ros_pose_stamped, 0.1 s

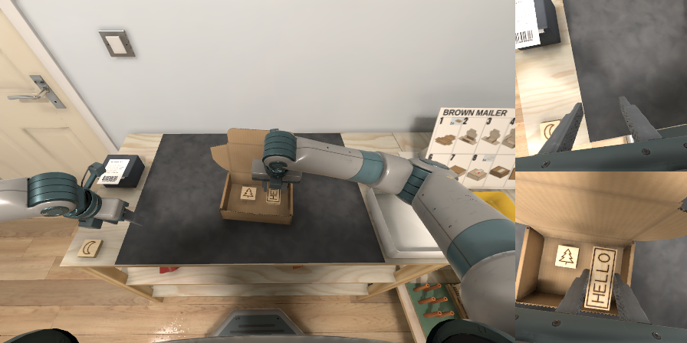R 537 -62 112, 26 -3 -97, -12 -99 0, 44. L 435 382 104, 25 -2 -97, -7 -100 0, 68. Base. Head -1 52. Camera 130 1 719, 62 -1 -79, -2 -100 0
right_pose: {position: {x: 0.5365, y: -0.0622, z: 0.1123}, orientation: {x: 0.990, y: -0.060, z: 0.131, w: 0.007}}
right_gripper: {position: 0.0438}
left_pose: {position: {x: 0.4346, y: 0.3825, z: 0.1044}, orientation: {x: 0.991, y: -0.036, z: 0.128, w: 0.006}}
left_gripper: {position: 0.0679}
base: {forward: 0.0000, left: 0.0000, turn_left: 0.000}
head: {pan: -0.020, tilt: 0.902}

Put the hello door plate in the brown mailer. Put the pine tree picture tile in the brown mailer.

right_pose: {position: {x: 0.5368, y: -0.0623, z: 0.1123}, orientation: {x: 0.990, y: -0.060, z: 0.131, w: 0.007}}
right_gripper: {position: 0.0342}
left_pose: {position: {x: 0.4102, y: 0.4511, z: 0.1018}, orientation: {x: 0.991, y: -0.032, z: 0.127, w: 0.002}}
